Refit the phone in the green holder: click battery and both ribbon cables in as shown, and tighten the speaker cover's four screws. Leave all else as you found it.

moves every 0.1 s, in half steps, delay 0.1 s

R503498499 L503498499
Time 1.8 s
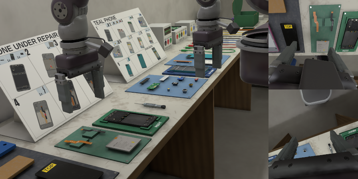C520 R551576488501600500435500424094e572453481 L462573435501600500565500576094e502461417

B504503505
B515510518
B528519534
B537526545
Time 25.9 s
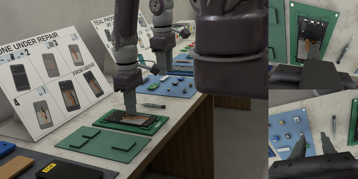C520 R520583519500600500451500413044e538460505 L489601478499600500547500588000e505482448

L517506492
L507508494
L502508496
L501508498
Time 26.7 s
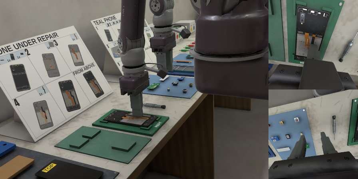C520 R520583519500600500451500413044e538460505 L493603477499600500547500588000e506483449

hold
L501488498
L502468496503500499540
L500444489511500494540
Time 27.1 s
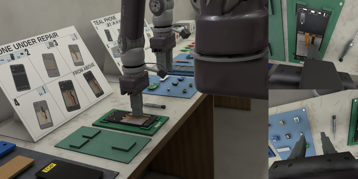C520 R520584519500600500451500413044e538460505 L493602477500600500547500588000e507482449

R501498494 L499432482520500489535
R486502481 L497438477524500484500
R470506468 L496450474527502483500
R449512452 L496456474529502482500
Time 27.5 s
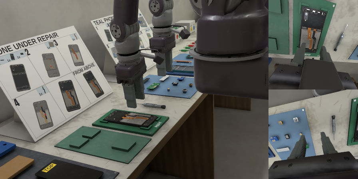C520 R519584518500600500451500413044e537460504 L493590474507599513547486587044e504470440

R436522440501498503500 L496458474529500482500
R440540442 L496458474531500483500
R453558452499500502500 L498458475531500483500
R475556472 L499458478529502484500
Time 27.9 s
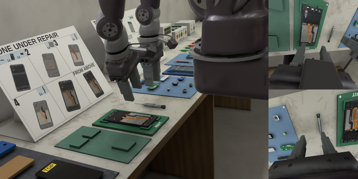C520 R505591505500600501451501413044e524469495 L491579468520590538543457579044e503466419

R491544490 L499458478529502484500
R499524497 L499456476529502482500
L498456475529502484500
L499464478523500486500
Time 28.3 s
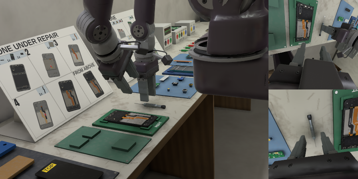C520 R503600503500600500451500413044e521475495 L491571463530578555537437568044e501465411

L501474483518500488500
L499484491
hold
hold
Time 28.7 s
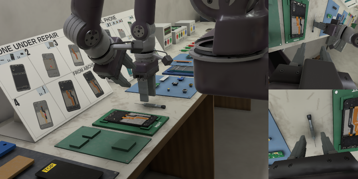C520 R503599503500600500451500413044e521475495 L490565460535567565532426559044e499465406

hold
hold
hold
R497512503500500500484
R491524507
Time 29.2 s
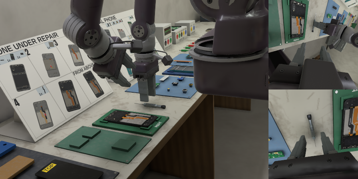C520 R503600503500600500451500413041e521476495 L490565460535567565532426559044e499465406

R491528505
R494526504 L503498499
R497518501
R500508500
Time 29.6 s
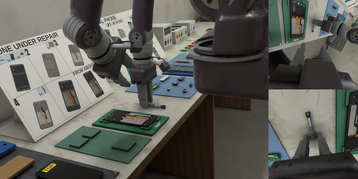C520 R501606504500600500451500413028e519481496 L490565460535567565532426559044e499465406

hold
R503500499500498500500
R503500499500498500472
hold
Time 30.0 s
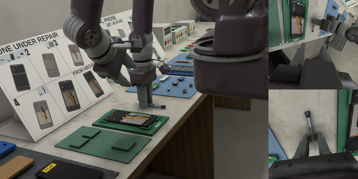C520 R501607504500600500452500412028e519482496 L490565460535567565532426559044e499465406

hold
hold
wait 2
R502478496498504499500
R501460492496510500500
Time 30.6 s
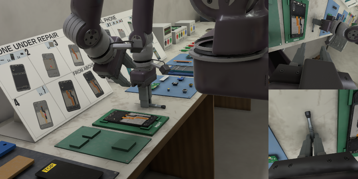C520 R501606504500600500452500413011e519481496 L490565460535567565532426559044e499465406

R502462486490520498500
R504474480485528496500
R503482477483532495500
R503486477483532495500
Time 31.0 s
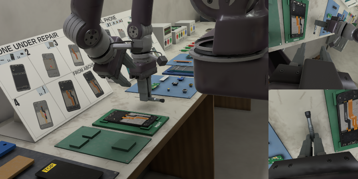C520 R501600501501600493440495420011e521476496 L490565460535567565532426559044e499465406

R503486477482532497500
R503484477482532497500
R503484477483532495500
R501486477483532495500
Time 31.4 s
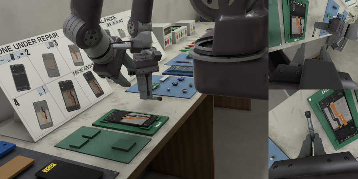C520 R501597497501598480422488439011e523475498 L490565460535567565532426559044e499465406

R501486477482530497500
R501484477482532497500
R501484478482532497500
R502486479482532497500
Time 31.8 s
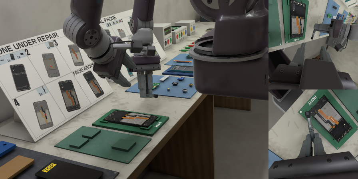C520 R501594491498594467409485462011e524474499 L490565460535567565532426559044e499465406

R503486477483532495500
R501484477483532495500
R499484478482532497500
R501484478482532497500
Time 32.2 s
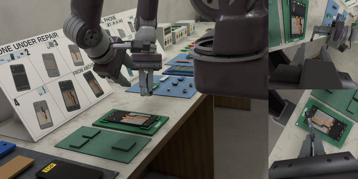C520 R501590486491589455401486492011e527473501 L490565460535567565532426559044e499465406

R501484478483532495500
R500484480483530495500
R501484478482532497500
R501484478482532497500
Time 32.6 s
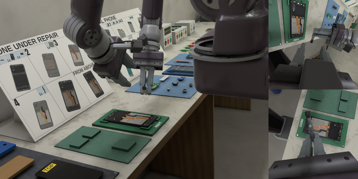C520 R501587482484584448402490514011e528473502 L490565460535567565532426559044e499465406

R500484480482532497500
R500484480485532496500 L504502502
R498486484486526496500 L510514513
R499490487488520497500 L518526525
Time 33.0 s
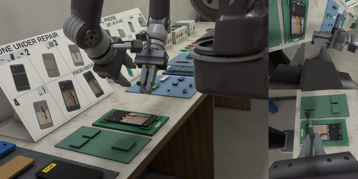C520 R501584478472577443408496540011e530472502 L490565460535567565532426559044e499465406

R501494494 L522536535
L524540541502500501500
R503498499500500500500 L521536537
L518528529
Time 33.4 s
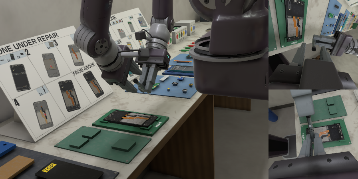C520 R500583476468575442412500548011e531472503 L494573468536567565532426559044e498472412

L512516514
L506504502
hold
hold
